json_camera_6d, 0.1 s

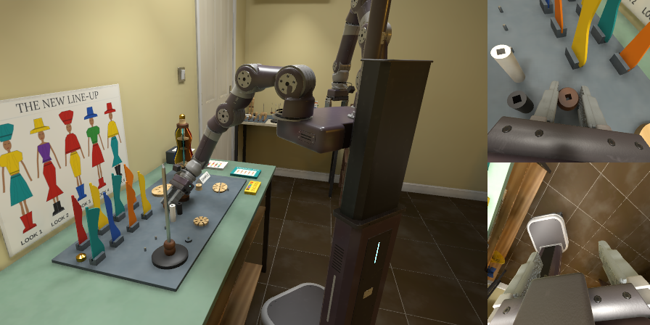R 437 -225 1403, -2 94 35, 86 -16 48, 94. L -311 167 1189, -56 78 -28, -70 -26 66, 34. Base. Camera 621, 2 -94 -35
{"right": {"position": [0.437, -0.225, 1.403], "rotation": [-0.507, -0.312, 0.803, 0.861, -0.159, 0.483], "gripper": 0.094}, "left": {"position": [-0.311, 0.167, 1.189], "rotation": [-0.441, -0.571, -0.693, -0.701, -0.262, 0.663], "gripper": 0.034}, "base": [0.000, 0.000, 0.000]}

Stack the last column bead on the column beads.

{"right": {"position": [0.437, -0.225, 1.403], "rotation": [-0.507, -0.314, 0.803, 0.861, -0.158, 0.483], "gripper": 0.094}, "left": {"position": [-0.306, 0.145, 1.168], "rotation": [-0.439, -0.570, -0.694, -0.705, -0.260, 0.660], "gripper": 0.024}, "base": [0.000, 0.000, 0.000]}
